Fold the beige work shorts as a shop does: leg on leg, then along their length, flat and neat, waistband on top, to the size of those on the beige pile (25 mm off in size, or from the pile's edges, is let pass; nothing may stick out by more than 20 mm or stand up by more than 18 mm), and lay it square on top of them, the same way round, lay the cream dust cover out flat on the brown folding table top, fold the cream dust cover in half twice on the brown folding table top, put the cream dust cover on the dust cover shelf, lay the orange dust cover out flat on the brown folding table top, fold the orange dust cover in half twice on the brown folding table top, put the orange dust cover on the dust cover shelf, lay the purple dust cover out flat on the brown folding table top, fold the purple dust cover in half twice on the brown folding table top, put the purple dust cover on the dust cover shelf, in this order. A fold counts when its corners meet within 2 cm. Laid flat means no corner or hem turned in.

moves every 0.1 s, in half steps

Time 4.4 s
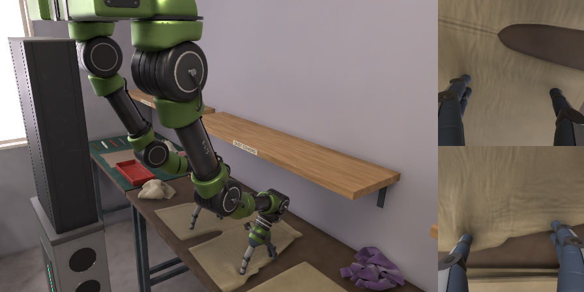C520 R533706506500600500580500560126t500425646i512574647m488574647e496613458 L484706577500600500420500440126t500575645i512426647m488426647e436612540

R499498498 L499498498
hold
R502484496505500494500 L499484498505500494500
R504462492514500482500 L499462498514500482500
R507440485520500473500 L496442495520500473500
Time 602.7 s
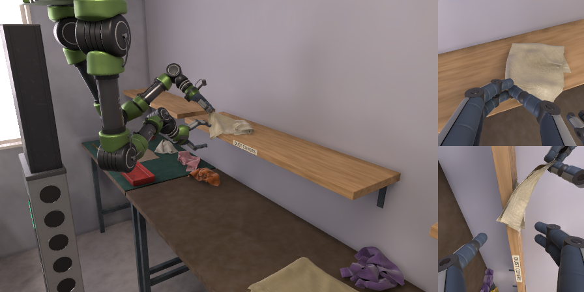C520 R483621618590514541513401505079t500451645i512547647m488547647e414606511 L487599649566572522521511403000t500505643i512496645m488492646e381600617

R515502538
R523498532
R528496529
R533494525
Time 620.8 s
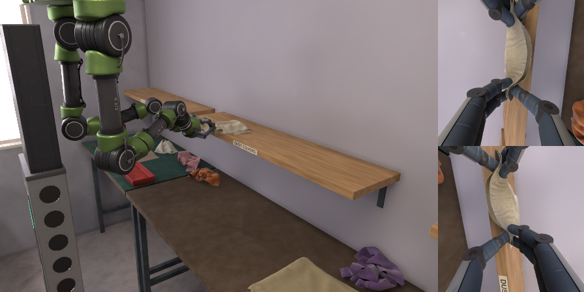C520 R489612618570521568519402511000t500492646i512503647m488503648e413606508 L475615644594514531488599492000t500507647i512494648m488494648e345606599

R518464494504474502500 L503452498493516507500t500487494i500511495m500510495
R525456494504468502500 L505442496491520509500t500480489i500517491m500516492
R526448496504470502500 L508434497492520506500t500478488i500519491m500518492
R522438499503478500500 L510428500
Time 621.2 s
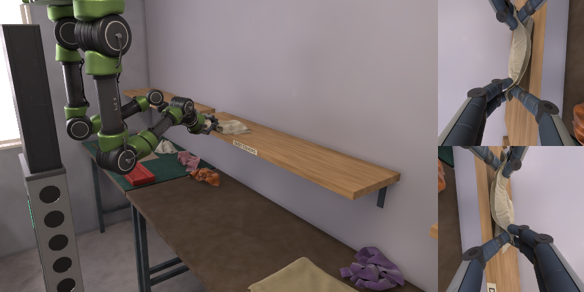C520 R493607617559520578518402511000t500492646i512503647m488503648e414606510 L476607643596518522484598489000t500507646i512495648m488495647e350606600

R518430504 L514424505i500518491
R516424508502496499500 L513422508
R514422509 L513422508
R514420509 L511420509502500499500
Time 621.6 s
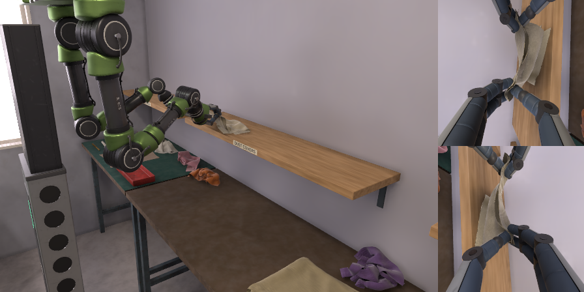C520 R496596619555519581518402511000t500492646i512503647m488503648e419606515 L479595644596519518483598489000t500507646i512496648m488495647e357606604

R514422509502500499500 L514422509
R514424509 L514422509
R514424509 L514424509
R513422508500500497500 L514422509500500497500
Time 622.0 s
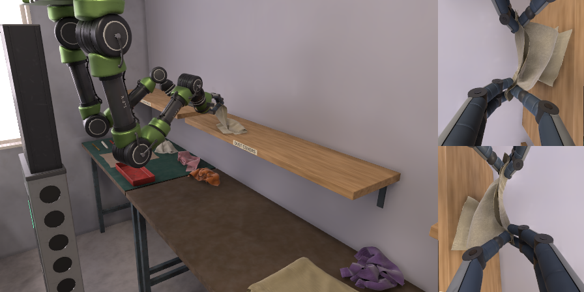C520 R498584620555519581517402511000t500492646i512503647m488503648e424605522 L481583646596519519483598489000t500507646i512496648m488495647e366605607

R515420507502500496500 L514422509502500496500
R515420507504500495500 L514420509504500495500
R516418508504500492500 L513420508505500494500
R514416509506500491500 L513418508506500491500
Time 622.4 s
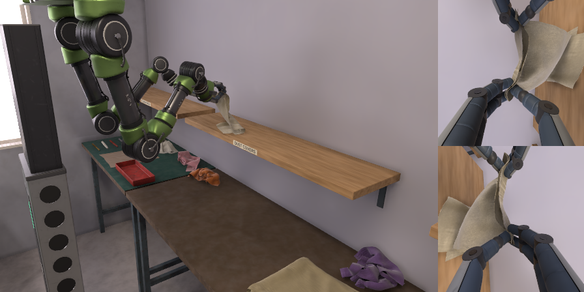C520 R501571622556516581515402510000t500492646i512503647m488503648e430602529 L484571648597516519485598491000t500507646i512496648m488495647e374603612

R514414509506500491500 L514416509506500491500
R514416509506500491500 L516416508506500491500
R514416509506500491500 L517416510506500491500
R514416509507500490500 L516416508507500490500
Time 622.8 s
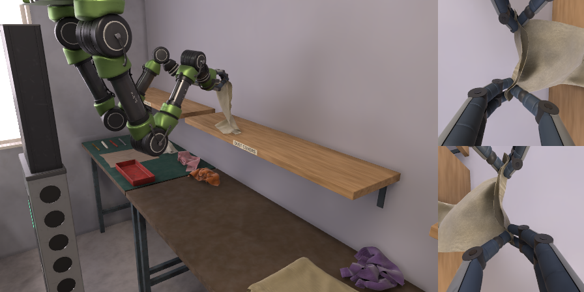C520 R503558624556511582510401507000t500492646i512503647m488503648e436599536 L486558649597511519490599494000t500507646i512496648m488495647e383600616

R511428509506500491500 L513428508506500491500
R506450505 L508450504
hold
hold
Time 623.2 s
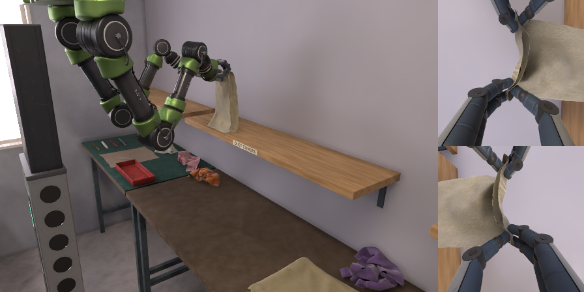C520 R505549625557507582506400505000t500492646i512503647m488503648e440596541 L488549651598507519494600496000t500507646i512496648m488495647e389597618

hold
hold
hold
B498500500
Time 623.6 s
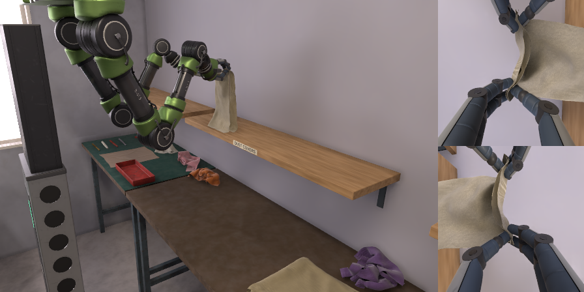C520 R505549625557507582506400504000t500492646i512503647m488503648e441596541 L488549650598507519494600496000t500507646i512496648m488495647e389597619

B487500500
B472500500
B459500500
B455500500
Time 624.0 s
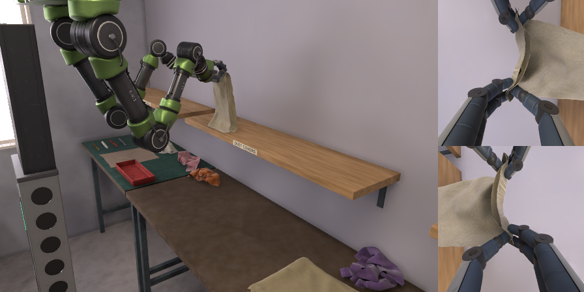C520 R498550621557508582507400505000t500492646i512503647m488503648e432597535 L482550646598507519493600496000t500507646i512496648m488495647e380597613

B460500500
B475500500
hold
hold
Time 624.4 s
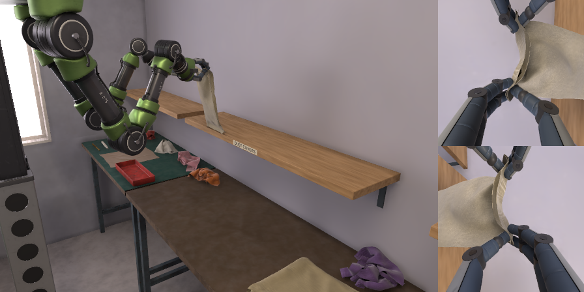C520 R483547610557506582505400504000t500492646i512503647m488503648e422596529 L466547636598506519495600497000t500507646i512496648m488495647e371597606

hold
hold
hold
hold
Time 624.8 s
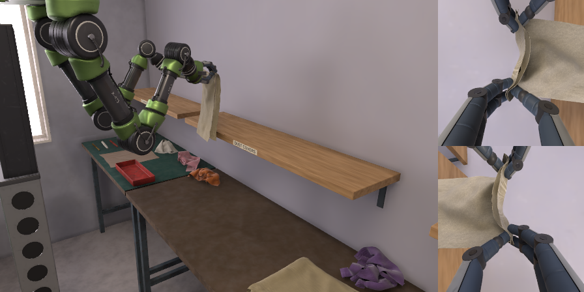C520 R490550615557508582507400505000t500492646i512503647m488503648e423596529 L473550640598508519493600496000t500507646i512496648m488495647e371597607

hold
hold
hold
hold
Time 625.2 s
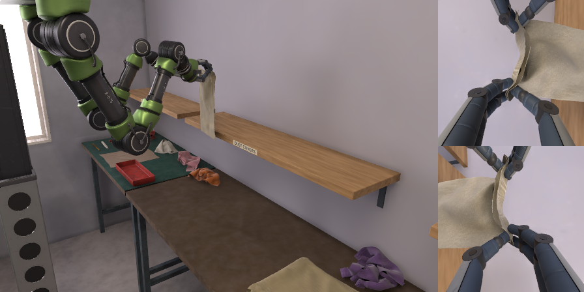C520 R486549613557507582506400504000t500492646i512503647m488503648e423596529 L470548638598507519494600496000t500507646i512496648m488495647e371597607

hold
hold
hold
hold
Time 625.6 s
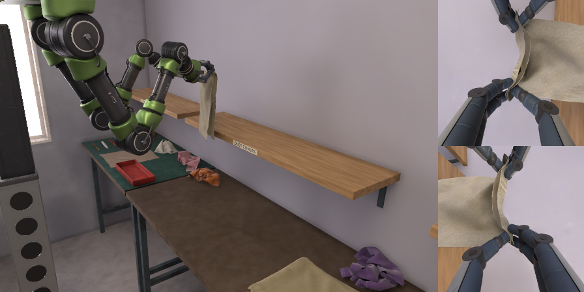C520 R488549613557507582506400504000t500492646i512503647m488503648e423596529 L471549639598507519494600496000t500507646i512496648m488495647e371597607

hold
hold
R508514504498500501500 L507512507498500501500
R511524509500500503500 L511524509
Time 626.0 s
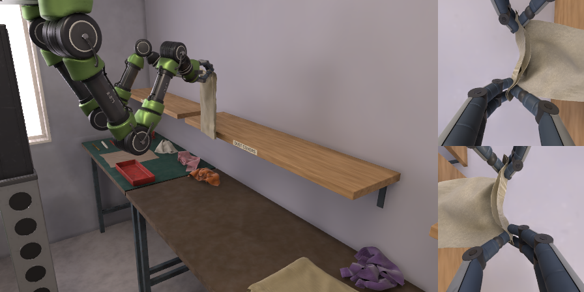C520 R487549613557507582506400504000t500492646i512503647m488503648e423596529 L471549639598507519494600496000t500507646i512496648m488495647e371597607

R513534511498500504500 L513532511498500504500
R513536511498500504500 L514534512498500504500
R525526517496500505500 L523524518496500505500
R538518525496500508500 L537516527495500506500
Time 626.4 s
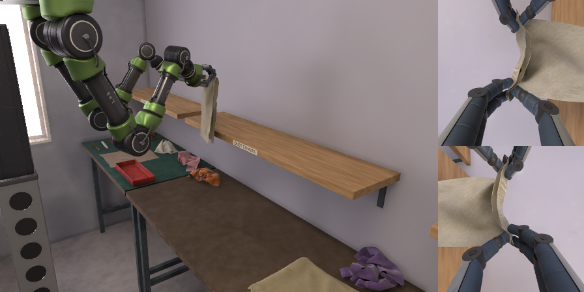C520 R490555615556510582509401506000t500492646i512503647m488503648e422597528 L473554641598509519492599494000t500507646i512496648m488495647e370598607

R551508532494500509500 L549508534496500508500
R556506536494500509500 L556504536494500509500
R557504538494500509500 L559504537494500509500
R556502536494500509500 L555504534494500509500
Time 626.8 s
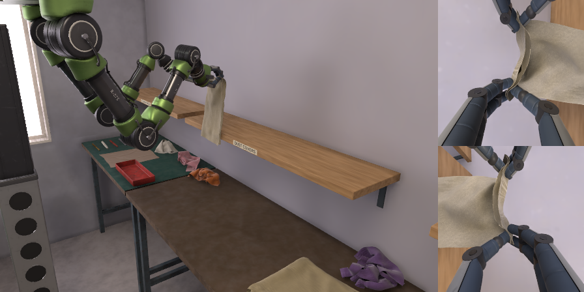C520 R499556621556515582513401509000t500492646i512503647m488503648e429593533 L482556647597514519487599491000t500507646i512496648m488495647e377593611

R553502533494500509500 L552504534494500509500
R550504531493500510500 L548506532493500510500
R550506531493500510500 L549506534494498512500
R551508532491500511500 L550508535492498513500
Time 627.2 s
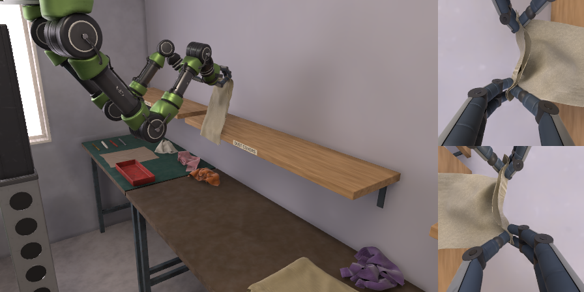C520 R507557627555521581519403512000t500492646i512503647m488503648e435587538 L490557652596520518482598488000t500507646i512496648m488495647e384588615

R551508532491500511500 L552508534492500513500
R551508532492500513500 L552508534491500511500
R551508532492500513500 L551508532491500511500
R551510532492500513500 L551508532493500510500
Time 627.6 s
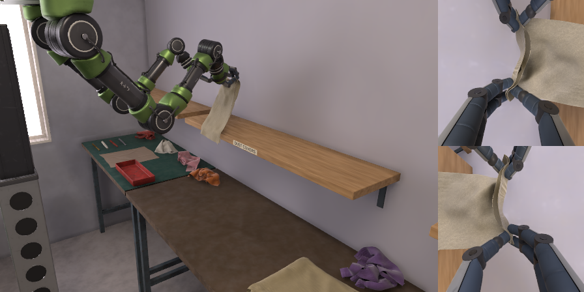C520 R516559632553528580525405517000t500492646i512503647m488503648e442580543 L499559658595527517475595484000t500507646i512496648m488495647e391581620

R548514532491500511500 L548514532492500513500
R547520530491500511500 L547520530492500513500
R547524530492500513500 L545524532491500514500
R547528530491500514500 L545526532491500514500
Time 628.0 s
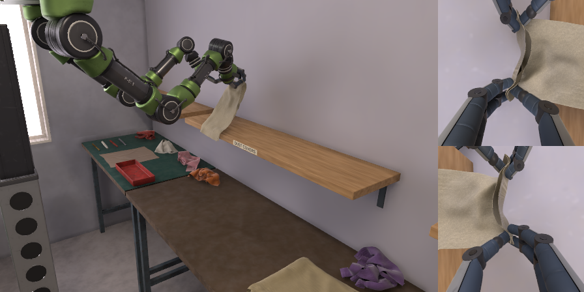C520 R524563638551535579532407521000t500493646i512503647m488503648e447573547 L507562663592535516469593479000t500507646i512496648m488495647e397574623

R547528530491500514500 L545526532491500514500
R544526527491500514500 L543524528492500513500
R531518519 L530518520494500509500
hold
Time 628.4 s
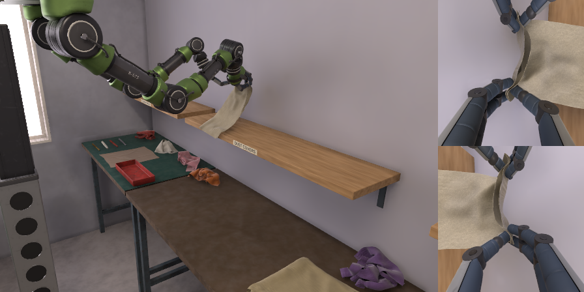C520 R531567642548543577538411525000t500493646i512503647m488503648e453565550 L514567668590542514462589475000t500507646i512496648m488495647e402566627

hold
R498498497
hold
hold
